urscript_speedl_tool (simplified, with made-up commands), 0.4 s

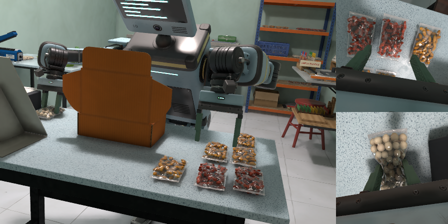R -433 360 1238, -5 96 -27, -98 0 20, 43. L 147 279 801, -6 96 -27, -97 1 24, 86. Base. Camera 382, 2 26 97, 100 -8 0

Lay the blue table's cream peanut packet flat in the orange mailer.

right: speedl(in_tool([0.050, -0.002, -0.172, 0.00, 0.00, 0.00]), a=5)
right: rq_move(156)
left: speedl(in_tool([0.000, 0.000, 0.000, 0.00, 0.00, 0.00]), a=5)
left: rq_move(56)
set_base([0.000, 0.000, 0.000])
